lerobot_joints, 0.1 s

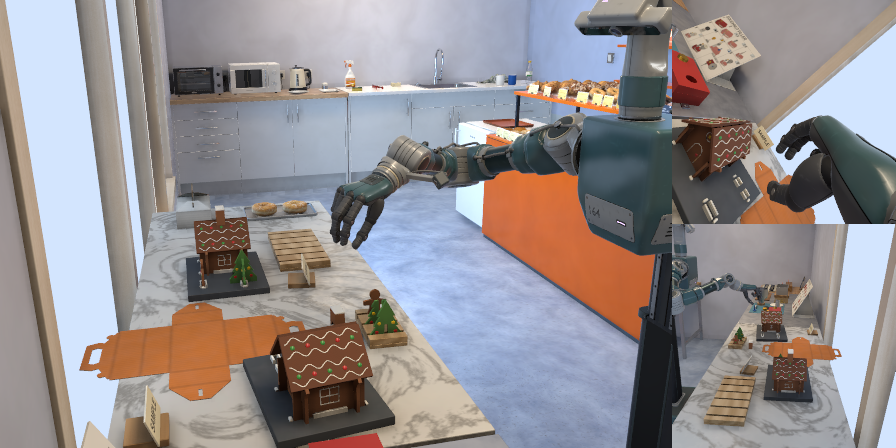R joints 44 66 -40 126 54 -46 19, 539 -144 250, 44 15 -89, 70 56 44, 36, tips 15 22 124, 24 73 125, 6 73 126, -10 40 66, -21 39 59. Torso joints 749. Base. Camera 817 967 630, -21 -93 -29, -97 23 -2
{"j1.pos": 43.9, "j2.pos": 65.5, "j3.pos": -40.1, "j4.pos": 125.9, "j5.pos": 53.6, "j6.pos": -46.0, "j7.pos": 19.0, "grip.pos": 38, "thumb_x.pos": 14.7, "thumb_y.pos": 21.7, "thumb_z.pos": 124.4, "index_x.pos": 23.8, "index_y.pos": 72.8, "index_z.pos": 125.3, "middle_x.pos": 6.1, "middle_y.pos": 72.6, "middle_z.pos": 125.5, "ring_x.pos": -10.0, "ring_y.pos": 40.1, "ring_z.pos": 65.7, "little_x.pos": -21.0, "little_y.pos": 38.8, "little_z.pos": 59.2, "t1.pos": 748.8, "forward.pos": 0.0, "left.pos": 0.0, "turn_left.pos": 0.0}

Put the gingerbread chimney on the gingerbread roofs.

{"j1.pos": 44.2, "j2.pos": 67.6, "j3.pos": -39.4, "j4.pos": 123.2, "j5.pos": 59.4, "j6.pos": -49.1, "j7.pos": 21.8, "grip.pos": 39, "thumb_x.pos": 14.6, "thumb_y.pos": 20.4, "thumb_z.pos": 124.6, "index_x.pos": 23.8, "index_y.pos": 73.2, "index_z.pos": 125.2, "middle_x.pos": 6.1, "middle_y.pos": 73.2, "middle_z.pos": 125.8, "ring_x.pos": -10.2, "ring_y.pos": 40.2, "ring_z.pos": 66.0, "little_x.pos": -20.6, "little_y.pos": 38.8, "little_z.pos": 59.5, "t1.pos": 748.8, "forward.pos": 0.0, "left.pos": 0.0, "turn_left.pos": 0.0}
